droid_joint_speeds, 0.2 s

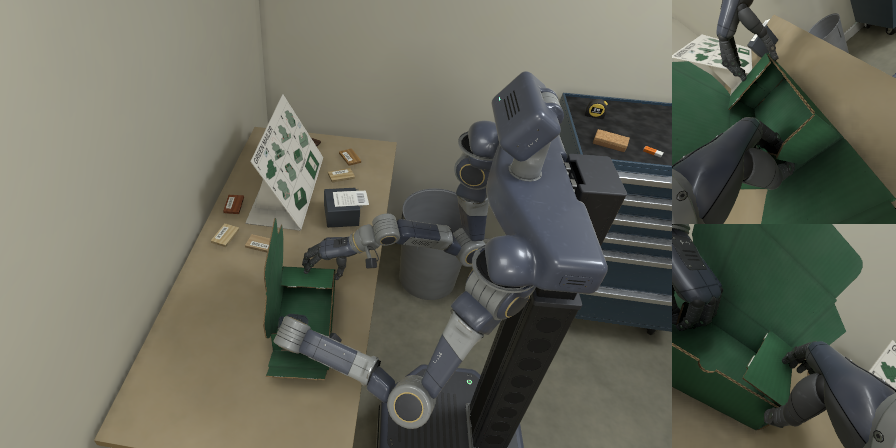R joints 24 -2 -46 114 -19 -62 20, 467 -90 85, 28 2 -96, 96 5 28, 76, tips 15 5 126, 21 96 126, 4 96 125, -12 95 122, -28 95 107. L joints 39 44 -67 71 73 -73 -73, 513 119 18, 11 0 -99, -4 100 -1, 0, tips 17 -40 123, 21 -53 125, 4 -51 125, -13 -49 121, -27 -50 109. Torso joints 598. Base. Camera 350 957 1241, 6 -73 -68, -99 -10 2

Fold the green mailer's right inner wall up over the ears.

[0.00, 0.06, 0.01, -0.07, 0.04, -0.08, 0.01, 0.21, 0.001, -0.028, -0.001, 0.001, 0.016, -0.005, 0.000, 0.008, 0.000, 0.000, 0.000, 0.000, 0.000, 0.000, 0.000, 0.00, 0.00, 0.00, -0.01, 0.00, 0.00, 0.00, 1.00, 0.000, 0.000, 0.000, 0.000, 0.000, 0.000, 0.000, 0.000, 0.000, 0.000, 0.000, 0.000, 0.000, 0.000, 0.000, 0.000, 0.000, 0.000, 0.00]
